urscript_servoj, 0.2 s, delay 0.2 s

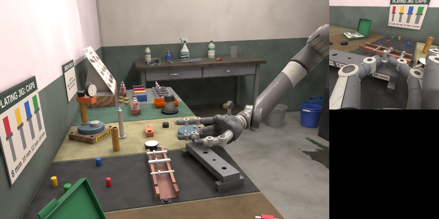R joints 105 104 42 101 22 47 -85, 508 -192 67, 86 50 -7, 50 -86 3, 14, tips 0 -18 175, 30 107 171, 0 18 178, -30 107 171. Torso joints 948. Camera 687 592 425, -7 -95 -30, -100 9 -4
servoj([1.8381, 1.8128, 0.7311, 1.7630, 0.3792, 0.8258, -1.4790])
rq_move(232)
set_thumb([0.000, -0.018, 0.175])
set_index([0.030, 0.107, 0.171])
set_middle([0.000, 0.018, 0.178])
set_ring([-0.030, 0.107, 0.171])
set_torso([0.948])

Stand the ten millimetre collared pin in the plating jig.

servoj([1.8229, 1.8106, 0.7184, 1.7511, 0.3999, 0.8423, -1.5044])
rq_move(255)
set_thumb([0.000, 0.000, 0.167])
set_index([0.030, 0.108, 0.171])
set_middle([0.000, -0.011, 0.163])
set_ring([-0.030, 0.108, 0.171])
